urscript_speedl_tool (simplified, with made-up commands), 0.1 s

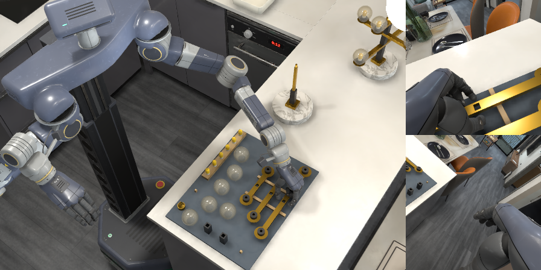R -432 1223 682, 0 100 0, 85 -1 -52, 96, tips 15 -12 123, 21 106 124, 4 106 125, -13 107 122, -28 104 102. L 163 1584 872, -23 93 -30, -80 0 60, 17, tips 15 -25 124, 15 -69 125, 7 -43 74, -10 -40 66, -22 -39 60. Base. Camera 1614, -6 80 59, 100 8 0

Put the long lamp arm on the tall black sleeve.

right: speedl(in_tool([0.000, 0.000, 0.000, 0.00, 0.00, 0.00]), a=5)
right: rq_move(0)
right: set_thumb([0.000, 0.000, 0.000])
right: set_index([0.000, 0.000, 0.000])
right: set_middle([0.000, 0.000, 0.000])
right: set_ring([0.000, 0.000, 0.000])
right: set_little([0.000, 0.000, 0.000])
left: speedl(in_tool([0.000, 0.000, 0.000, 0.00, 0.00, 0.00]), a=5)
left: rq_move(230)
left: set_thumb([-0.001, -0.031, 0.000])
left: set_index([0.001, 0.026, 0.000])
left: set_middle([0.000, 0.000, 0.000])
left: set_ring([0.000, 0.000, 0.000])
left: set_little([0.000, 0.000, 0.000])
set_base([0.000, 0.000, 0.00])
